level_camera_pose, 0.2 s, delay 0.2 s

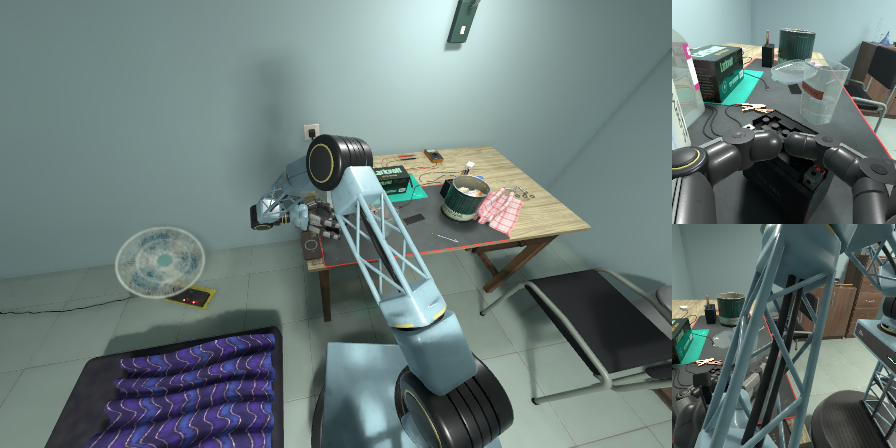R -14 651 648, 96 14 24, 25 -4 -97, 1, tips 0 -14 158, 30 110 168, 0 11 160, -30 110 168. Base. Head 2 48. Camera 1498, 0 74 67, 100 0 0
R497663412596514524525496403001t500500500i500500500m500500500r500500500 B500500500 E500500

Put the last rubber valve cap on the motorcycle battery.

R497663412596514524525496403005t500498500m500502500r500499500
